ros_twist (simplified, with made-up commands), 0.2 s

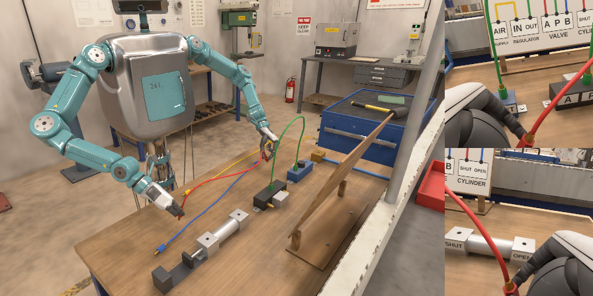R 498 -256 77, 11 54 -84, 98 -21 0, 4, tips 14 33 124, 16 59 125, 7 45 63. L 494 248 77, 12 -54 -83, -98 -22 0, 4, tips 13 -34 123, 16 -60 125, 7 -45 63. Base. Camera 1095 -676 653, -62 65 -44, 73 68 -2

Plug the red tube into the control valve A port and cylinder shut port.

right_twist: {linear: {x: 0.107, y: 0.173, z: 0.055}, angular: {x: 0.42, y: -0.08, z: -0.43}}
right_gripper: {position: 0.000}
right_thumb: {thumb_x: 0.000, thumb_y: 0.000, thumb_z: 0.000}
right_index: {index_x: 0.000, index_y: 0.000, index_z: 0.000}
right_middle: {middle_x: 0.000, middle_y: 0.000, middle_z: 0.000}
left_twist: {linear: {x: 0.111, y: -0.119, z: 0.055}, angular: {x: -0.41, y: -0.09, z: 0.43}}
left_gripper: {position: 0.000}
left_thumb: {thumb_x: 0.000, thumb_y: 0.000, thumb_z: 0.000}
left_index: {index_x: 0.000, index_y: 0.000, index_z: 0.000}
left_middle: {middle_x: 0.000, middle_y: 0.000, middle_z: 0.000}
cmd_vel: {linear: {x: 0.000, y: 0.000}, angular: {z: 0.00}}
